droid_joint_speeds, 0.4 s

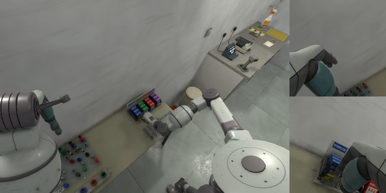R joints 94 43 -111 119 -12 -78 114, 701 -91 51, 55 6 -83, 83 -9 54, 0, tips 21 43 153, 24 73 155, 9 54 93. L joints 118 52 -38 88 69 -115 23, 681 423 686, 0 0 -100, -100 0 0, 119, tips 21 14 152, 30 -130 154, 6 -130 154. Torso joints 492. Base. Camera 280 344 1197, 41 -42 -81, -63 -77 8

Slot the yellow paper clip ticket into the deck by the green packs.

[0.08, 0.23, -0.13, -0.03, -0.44, 0.74, 0.02, 1.00, 0.000, 0.000, 0.000, 0.000, 0.000, 0.000, 0.000, 0.000, 0.000, -0.01, 0.00, 0.00, 0.00, 0.00, 0.00, 0.00, 0.00, 0.000, 0.000, 0.000, 0.000, 0.000, 0.000, 0.000, 0.000, 0.000, 0.001, 0.000, 0.000, 0.000]
